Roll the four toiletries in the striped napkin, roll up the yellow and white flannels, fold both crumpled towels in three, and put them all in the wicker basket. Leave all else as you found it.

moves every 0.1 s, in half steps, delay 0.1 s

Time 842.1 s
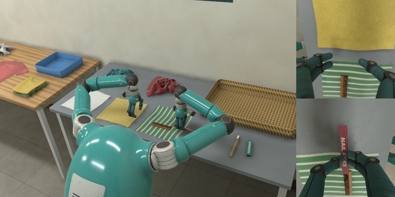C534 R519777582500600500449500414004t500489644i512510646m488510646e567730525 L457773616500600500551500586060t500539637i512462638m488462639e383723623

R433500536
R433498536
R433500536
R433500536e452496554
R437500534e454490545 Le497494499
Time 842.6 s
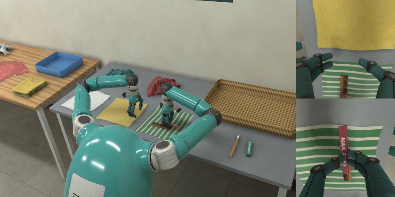C534 R501777592500600500449500414004t500489644i512510646m488510646e555731541 L457773616500600500551500586060t500539637i512462638m488462639e383723623

R451504527e464494533
R467510518e474506523
R484512509e488510511
R495508503
hold
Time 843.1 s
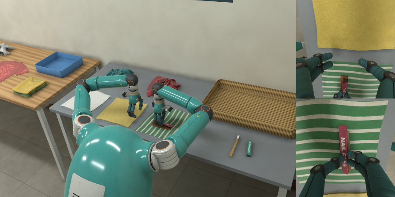C534 R493779596501600500449500414004t500489644i512510646m488510646e549731547 L457773616500600500551500586060t500539637i512462638m488462639e383722623

hold
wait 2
R502502499
hold
R500504500
hold
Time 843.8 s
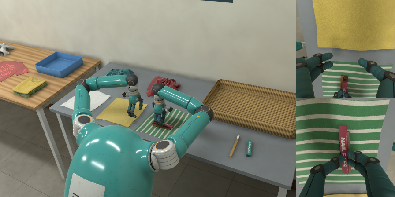C534 R493779596500600500449500414004t500489644i512510646m488510646e549732547 L457773616500600500551500586060t500539637i512462638m488462639e383722623

R500504500
R500504500
R500504500
R500504500
hold
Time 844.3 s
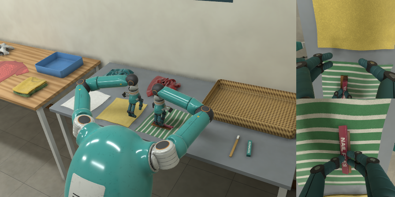C534 R493780596500600500449500414004t500489644i512510646m488510646e549732547 L457773616500600500551500586060t500539637i512462638m488462639e383722623

R500504500
hold
R500504500
hold
R500504500
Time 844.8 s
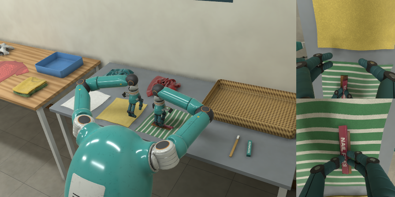C534 R493781596500600500449500414004t500489644i512510646m488510646e549732547 L457773616500600500551500586060t500539637i512462638m488462639e383722623

R500500500
hold
hold
hold
hold
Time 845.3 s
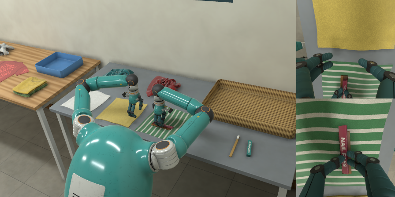C534 R493781596500600500449500414004t500489644i512510646m488510646e549732547 L457773616500600500551500586060t500539637i512462638m488462639e383722623

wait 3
Rt500505498i500497499m500497499
Rt500501500i500499500m500499500
Rt500499500i500501500m500501500
Rt500497500i500503500m500503500
Rt500497500i500504500m500504500
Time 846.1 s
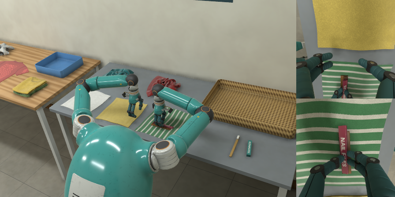C534 R493781596500600500449500414006t500488644i512511646m488511646e549732547 L457773616500600500551500586060t500539637i512462638m488462639e383722623

Rt500497500i500503500m500503500
hold
hold
Rt500494500i500504500m500504500
Rt500493501m500505500
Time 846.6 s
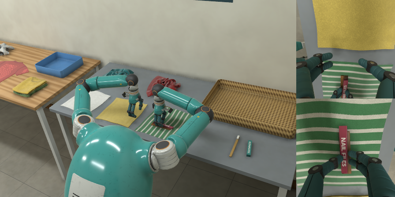C534 R493781596500600500449500414013t500485644i512515646m488515646e549732547 L457773616500600500551500586060t500539637i512462638m488462639e383722623

Rt500492502i500504501
Rt500497501i500503501m500503501
Rt500497501i500505501m500504501
Rt500498500i500504500
Rm500503500
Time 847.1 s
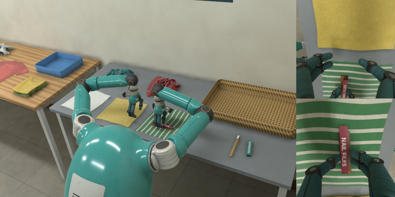C534 R493781596500600500449500414026t500477646i512521647m488521647e549733547 L457773616500600500551500586060t500539637i512462638m488462639e383722623

hold
Rt500497500i500504500m500504500
hold
hold
Ri500501500
R502496499t500497500i500503500m500503500
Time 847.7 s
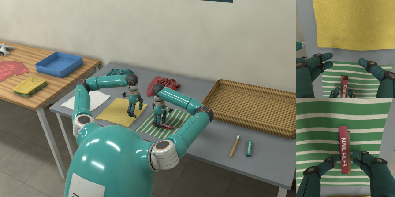C534 R493781596500600500449500414034t500474646i512525647m488525647e549733547 L457773616500600500551500586060t500539637i512462638m488462639e383722623

R504486498
R504476498t500495500i500505500m500505500
R504470498
R504466498t500495500i500505500m500505500
R505466497
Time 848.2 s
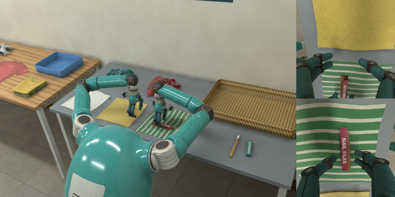C534 R494775596500600500449500414045t500469646i512531647m488530647e549729546 L457773616500600500551500586060t500539637i512462638m488462639e383722623

R504474498498498501500
R502486499
R500496500500500500500
hold
hold
Rt500498500i500502500m500502500
